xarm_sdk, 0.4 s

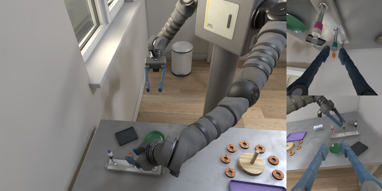R 517 29 989, 60 72 -35, 77 -64 0, 38. L 753 221 909, 21 -66 -72, 95 30 0, 27. Camera 897 622 1583, -35 -65 -67, -83 54 -9
right.set_servo_cartesian([516.6, 29.3, 988.5, 180.0, -69.8, 50.1])
right.set_gripper_position(259)
left.set_servo_cartesian([752.6, 220.9, 909.0, 179.8, 43.8, 107.3])
left.set_gripper_position(182)

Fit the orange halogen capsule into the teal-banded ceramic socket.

right.set_servo_cartesian([516.5, 29.5, 988.5, 179.9, -69.8, 50.1])
left.set_servo_cartesian([737.4, 268.3, 978.1, 180.0, 43.8, 107.5])
left.set_gripper_position(415)
